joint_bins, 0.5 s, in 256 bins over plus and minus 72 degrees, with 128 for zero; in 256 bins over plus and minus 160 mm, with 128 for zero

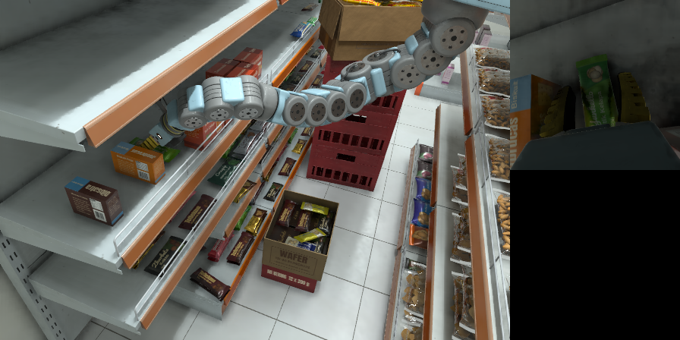R joints -41 22 -22 11 -50 -28 -138, 506 701 790, 61 32 -72, 47 -88 0, 71. Torso joints 23. Base. Camera -321 1034 1411, 58 -52 -63, -64 -77 4

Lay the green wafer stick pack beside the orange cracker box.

125 124 123 133 110 127 120 196 128 128 128 128
